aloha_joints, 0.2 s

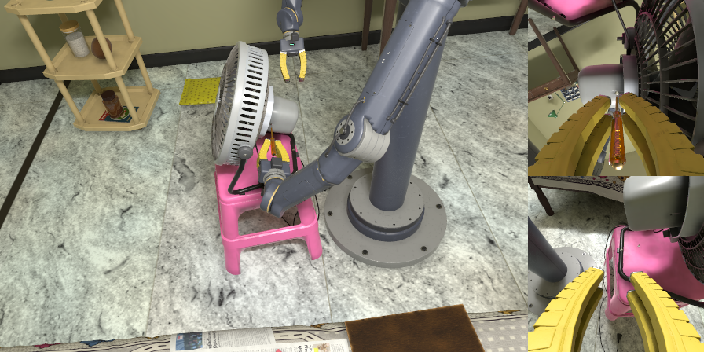R joints 57 51 -123 95 -11 20 -143, 370 -202 658, 0 77 -64, 100 0 0, 35. L joints 31 30 -79 45 -36 87 -3, 470 145 658, 3 -100 -3, 96 2 28, 9. Camera 424 1111 1589, 6 -67 -74, -100 2 -10
[0.540, 0.526, -1.371, 0.779, -0.620, 1.526, -0.045, 0.09, 0.992, 0.882, -2.151, 1.650, -0.199, 0.348, -2.502, 0.31]

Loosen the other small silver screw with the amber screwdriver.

[0.541, 0.521, -1.371, 0.774, -0.621, 1.525, -0.044, 0.00, 0.992, 0.882, -2.151, 1.650, -0.199, 0.348, -2.502, 0.31]
